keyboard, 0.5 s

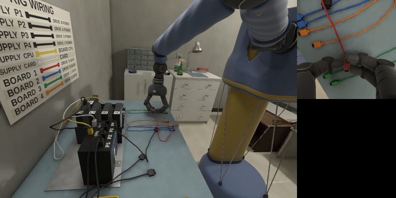R 68 396 709, -2 100 -6, -94 0 35, 4, tips 0 -15 158, 15 6 160, -15 17 160. Base. Camera 1231, 3 41 91, 100 -7 0

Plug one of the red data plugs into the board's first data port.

> a5 r14 s6 k3 e15 j2 x4
